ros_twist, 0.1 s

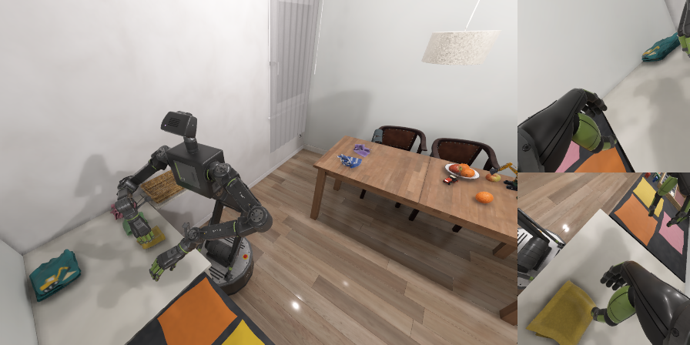R 373 -110 892, -8 -33 -94, 16 93 -34, 50, tips 15 14 124, 21 79 125, 4 80 125, -13 79 122, -28 81 109. L 473 173 930, 37 -20 -91, -81 41 -42, 51, tips 15 -14 125, 21 -80 125, 4 -80 126, -13 -81 122, -28 -82 110. Base. Camera 636 794 1774, -69 -43 -58, -50 86 -4

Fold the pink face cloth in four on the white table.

right_twist: {linear: {x: 0.059, y: -0.109, z: 0.014}, angular: {x: 0.69, y: -0.10, z: -0.19}}
right_gripper: {position: 0.042}
right_thumb: {thumb_x: -0.010, thumb_y: -0.025, thumb_z: 0.000}
right_index: {index_x: 0.000, index_y: -0.012, index_z: 0.002}
right_middle: {middle_x: 0.002, middle_y: -0.033, middle_z: 0.000}
right_ring: {ring_x: 0.000, ring_y: -0.009, ring_z: 0.000}
right_little: {little_x: 0.000, little_y: -0.011, little_z: 0.000}
left_twist: {linear: {x: -0.001, y: -0.004, z: 0.001}, angular: {x: 0.00, y: 0.00, z: 0.00}}
left_gripper: {position: 0.051}
left_thumb: {thumb_x: 0.000, thumb_y: 0.000, thumb_z: 0.000}
left_index: {index_x: 0.000, index_y: 0.000, index_z: 0.000}
left_middle: {middle_x: 0.000, middle_y: 0.000, middle_z: 0.000}
left_ring: {ring_x: 0.000, ring_y: 0.000, ring_z: 0.000}
left_little: {little_x: 0.000, little_y: 0.000, little_z: 0.000}
cmd_vel: {linear: {x: 0.000, y: 0.000}, angular: {z: 0.00}}
